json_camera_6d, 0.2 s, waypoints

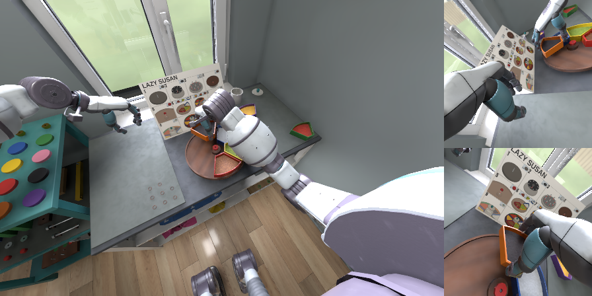R -79 -94 721, 1 54 84, -45 -75 49, 94, tips 22 0 153, 30 114 155, 6 114 155. L -396 -97 635, 0 55 84, -59 67 -44, 42, tips 22 -27 153, 34 -89 155, 9 -90 155. Base. Head -22 56. Camera 673, 0 -55 -83
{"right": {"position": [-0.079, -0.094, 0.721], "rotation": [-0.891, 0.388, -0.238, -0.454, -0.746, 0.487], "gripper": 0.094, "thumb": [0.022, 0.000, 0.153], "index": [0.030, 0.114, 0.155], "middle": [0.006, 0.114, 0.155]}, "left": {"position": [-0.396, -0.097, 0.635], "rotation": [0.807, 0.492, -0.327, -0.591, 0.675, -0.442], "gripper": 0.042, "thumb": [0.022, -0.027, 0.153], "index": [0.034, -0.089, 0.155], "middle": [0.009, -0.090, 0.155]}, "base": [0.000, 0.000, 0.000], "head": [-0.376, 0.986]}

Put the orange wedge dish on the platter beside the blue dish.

{"right": {"position": [-0.078, -0.089, 0.728], "rotation": [-0.890, 0.393, -0.229, -0.455, -0.747, 0.484], "gripper": 0.079, "thumb": [0.022, 0.023, 0.154], "index": [0.029, 0.098, 0.156], "middle": [0.006, 0.107, 0.154]}, "left": {"position": [-0.395, -0.097, 0.635], "rotation": [0.807, 0.492, -0.327, -0.591, 0.675, -0.442], "gripper": 0.043, "thumb": [0.022, -0.027, 0.153], "index": [0.034, -0.089, 0.155], "middle": [0.009, -0.089, 0.155]}, "base": [0.000, 0.000, 0.000], "head": [-0.373, 0.986]}
